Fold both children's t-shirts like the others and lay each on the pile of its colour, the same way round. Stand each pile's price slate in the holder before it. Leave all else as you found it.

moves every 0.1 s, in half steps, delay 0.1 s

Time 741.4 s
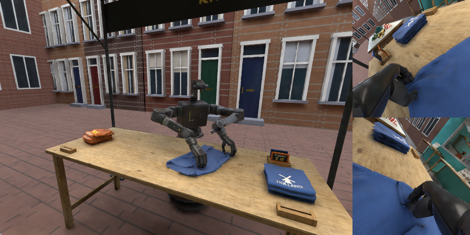C513 R542633482511599492552487415000t516545622i521558626m504556625r488552622l472554609e464568555 L595635527497600493427503568022t516466621i521432624m504427624r488427622l472425609e637575600

L492504511t500494499i500507499m500507500r500507500l501507500
L492504511t500494499i500506499m500506500r500506500l501506500
L493504509t500495499i500505499m500505500r500505500l500505500
L493504509t500495499i500505499m500504500r500504500l500504500
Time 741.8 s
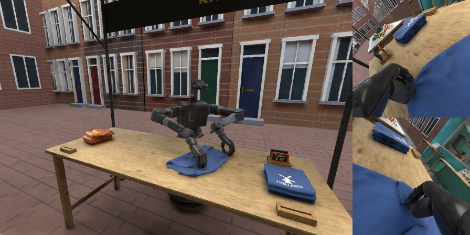C513 R542633482511599492552487415000t516545622i521558626m504556625r488552622l472554609e464568555 L594635528498600493427503568006t516459620i521439623m504436623r488435622l473434609e636575600

L493506509t500495498i500505499m500504500r500504500l500504500
L492506511t500495498i500505499r500504500
L492506511t500494498i499505499m500503500l500503500
Li499506499m500503500r500502500
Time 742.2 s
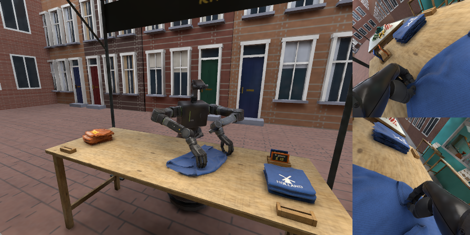C513 R542633482511599492552487415000t516545622i521558626m504556625r488552622l472554609e464568555 L592635529498600493427504568003t516458620i521441623m504439623r488440621l473438609e636575600

Lt500493498l500502500
Li500507498m500503500r500502500
Lt501492497m500503500l500502500
Li500508498r500502500
Lt501491497m500503500
Lm500503500l500501500
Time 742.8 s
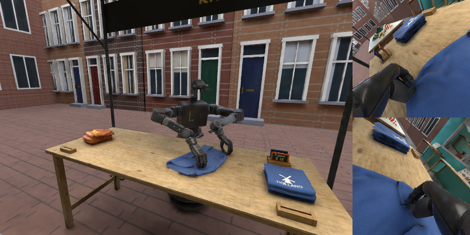C513 R542633482511599492552487415000t516545622i521558626m504556625r488552622l472554609e464568555 L592635530498600492427504568002t516458621i521442625m504442624r488444621l472442609e636575599

Lm500504500r500501500l500501500
Lt501490496i500508497
R500492500 Li500509497r500502500l500501500
R500480498502498502500 L497504506l500501500
R499470496 L497502506
R499464496500498500500 L497500504500502500500t500489496m500504499
